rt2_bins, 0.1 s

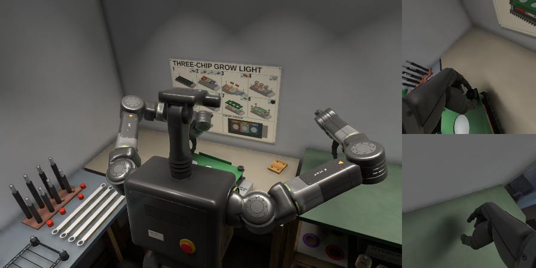R 597 -453 152, 0 0 -100, 48 -88 0, 20, tips 15 22 124, 15 72 126, 6 43 74, -10 40 66, -21 39 60. L 500 220 100, 0 0 -100, -8 -100 1, 15, tips 15 -25 125, 15 -67 126, 7 -43 74, -10 -40 66, -22 -39 60. Base. Camera -460 -323 896, 76 37 -54, 39 -92 -7

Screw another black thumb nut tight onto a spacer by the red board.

0 128 128 128 128 128 128 202 128 128 128 128 128 128 128 128 128 128 128 128 128 128 128 128 128 128 128 128 133 219 128 128 128 128 128 128 128 128 128 128 128 128 128 128 128 128 128 128
